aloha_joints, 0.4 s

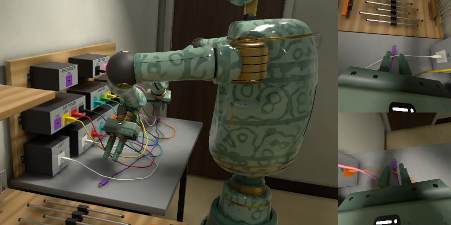R joints 89 52 -115 108 90 -120 9, 440 -408 84, 10 -67 -74, -99 -14 -1, 26. L joints 92 16 -119 97 115 -126 31, 447 197 80, 11 66 -74, 98 -18 -1, 23. Torso joints 325. Base. Camera 82 1109 531, 19 -94 -29, -97 -22 7
[1.610, 0.282, -2.082, 1.692, 2.000, -2.204, 0.536, 0.21, 1.556, 0.915, -2.013, 1.886, 1.574, -2.096, 0.157, 0.23, 0.325, 0.000, 0.000, 0.000]

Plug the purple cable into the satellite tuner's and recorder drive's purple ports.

[1.610, 0.285, -2.080, 1.696, 1.995, -2.203, 0.532, 0.21, 1.548, 0.903, -2.013, 1.876, 1.573, -2.091, 0.164, 0.23, 0.325, 0.000, 0.000, 0.000]
